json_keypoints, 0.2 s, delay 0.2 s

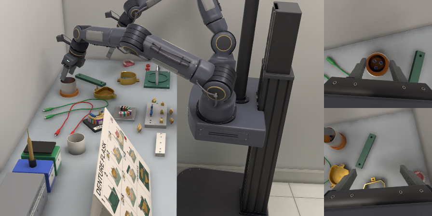R 567 -181 902, 44 2 -90, 4 -100 0, 109. L 717 14 852, 43 -9 -90, -21 -98 0, 58. Camera 78 1573 1640, 12 -86 -50, -99 -16 3
{"right": {"points": [514.4, -183.0, 1009.9, 564.8, -115.9, 902.4, 569.8, -245.2, 902.0]}, "left": {"points": [665.7, 24.4, 959.9, 708.8, -24.4, 851.9, 724.9, 52.0, 852.0]}}

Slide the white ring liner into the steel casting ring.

{"right": {"points": [514.5, -183.0, 1009.4, 564.8, -116.0, 901.8, 569.8, -245.3, 901.5]}, "left": {"points": [648.8, 60.3, 967.8, 697.3, 30.5, 860.1, 704.4, 71.9, 860.0]}}
